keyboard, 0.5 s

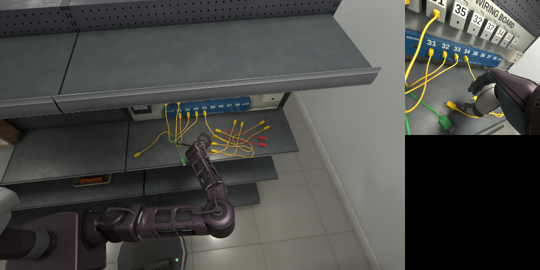R -22 849 450, -19 95 23, 54 -9 84, 25, tips 13 20 104, 18 58 106, 4 59 105, -10 59 102, -23 60 92. Base. Camera 2001, -1 87 50, 100 1 0

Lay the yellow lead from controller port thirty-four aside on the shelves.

> a5 f38 w8 k2 l1
